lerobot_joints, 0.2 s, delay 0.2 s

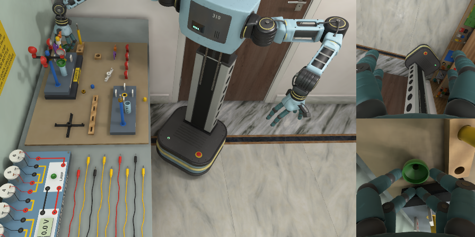R joints 81 86 -117 49 -53 58 21, 343 -700 50, 19 7 -98, -35 94 -1, 40, tips 19 -28 131, 19 29 131, -19 8 131, -19 -8 131. L joints 74 124 -79 130 -85 82 -33, 251 468 195, 0 0 -100, 77 -64 0, 112, tips 19 66 131, 19 -66 131, -19 -66 131, -19 66 131. Torso joints 774. Base. Camera 1180 408 1139, -56 -26 -79, -51 85 8
{"right_j1.pos": 81.2, "right_j2.pos": 85.6, "right_j3.pos": -117.3, "right_j4.pos": 48.7, "right_j5.pos": -52.6, "right_j6.pos": 58.1, "right_j7.pos": 20.9, "right_grip.pos": 36, "right_thumb_x.pos": 18.7, "right_thumb_y.pos": -27.9, "right_thumb_z.pos": 131.2, "right_index_x.pos": 18.6, "right_index_y.pos": 28.7, "right_index_z.pos": 131.2, "right_middle_x.pos": -18.6, "right_middle_y.pos": 7.8, "right_middle_z.pos": 131.2, "right_ring_x.pos": -18.6, "right_ring_y.pos": -7.5, "right_ring_z.pos": 131.1, "left_j1.pos": 74.3, "left_j2.pos": 123.8, "left_j3.pos": -79.3, "left_j4.pos": 130.5, "left_j5.pos": -84.8, "left_j6.pos": 82.5, "left_j7.pos": -33.0, "left_grip.pos": 100, "left_thumb_x.pos": 18.6, "left_thumb_y.pos": 66.1, "left_thumb_z.pos": 131.0, "left_index_x.pos": 18.6, "left_index_y.pos": -66.1, "left_index_z.pos": 131.0, "left_middle_x.pos": -18.6, "left_middle_y.pos": -66.1, "left_middle_z.pos": 131.0, "left_ring_x.pos": -18.6, "left_ring_y.pos": 66.1, "left_ring_z.pos": 131.0, "t1.pos": 773.7, "forward.pos": 0.0, "left.pos": 0.0, "turn_left.pos": 0.0}

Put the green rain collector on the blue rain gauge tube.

{"right_j1.pos": 81.1, "right_j2.pos": 85.6, "right_j3.pos": -117.3, "right_j4.pos": 48.7, "right_j5.pos": -52.6, "right_j6.pos": 58.1, "right_j7.pos": 20.9, "right_grip.pos": 19, "right_thumb_x.pos": 18.7, "right_thumb_y.pos": -18.2, "right_thumb_z.pos": 129.1, "right_index_x.pos": 18.6, "right_index_y.pos": 14.2, "right_index_z.pos": 128.2, "right_middle_x.pos": -18.6, "right_middle_y.pos": -4.9, "right_middle_z.pos": 125.3, "right_ring_x.pos": -18.6, "right_ring_y.pos": 4.2, "right_ring_z.pos": 125.2, "left_j1.pos": 74.3, "left_j2.pos": 123.8, "left_j3.pos": -79.3, "left_j4.pos": 130.4, "left_j5.pos": -84.8, "left_j6.pos": 82.5, "left_j7.pos": -33.0, "left_grip.pos": 100, "left_thumb_x.pos": 18.6, "left_thumb_y.pos": 66.1, "left_thumb_z.pos": 131.0, "left_index_x.pos": 18.6, "left_index_y.pos": -66.1, "left_index_z.pos": 131.0, "left_middle_x.pos": -18.6, "left_middle_y.pos": -66.1, "left_middle_z.pos": 131.0, "left_ring_x.pos": -18.6, "left_ring_y.pos": 66.2, "left_ring_z.pos": 131.0, "t1.pos": 773.7, "forward.pos": 0.1, "left.pos": 0.0, "turn_left.pos": 0.0}
